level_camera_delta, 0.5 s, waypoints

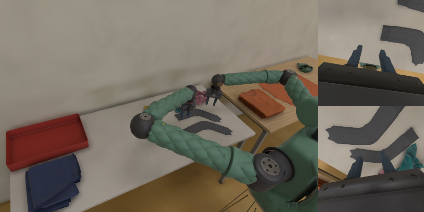R 477 976 1221, 0 100 0, -100 0 9, 45. L 266 976 1065, 0 100 -1, 88 0 48, 45. Base. Camera 1990, 6 65 76, 100 -9 0

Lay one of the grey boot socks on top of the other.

R582614548500533500500 L510614663501499500500 B500500500
